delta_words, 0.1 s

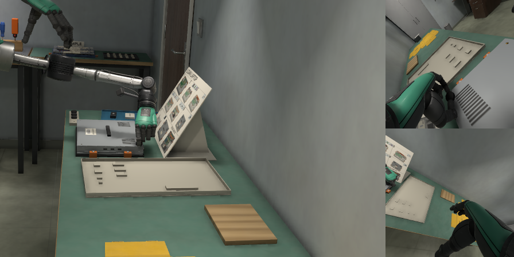R -373 216 1495, 0 100 0, 100 0 -6, 96, tips 15 -12 123, 21 106 124, 4 106 125, -13 107 122, -28 104 102. L -139 618 1897, 0 100 -1, -2 1 100, 10, tips 17 -30 106, 18 -64 108, 7 -45 62, -10 -43 56, -22 -41 51. Base. Camera 658, 2 27 96, 100 -8 0

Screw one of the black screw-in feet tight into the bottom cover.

R right 0 L right 0 ccw 3 open 1t500501500i500498500m500500500r500500500l500500500 B500500500
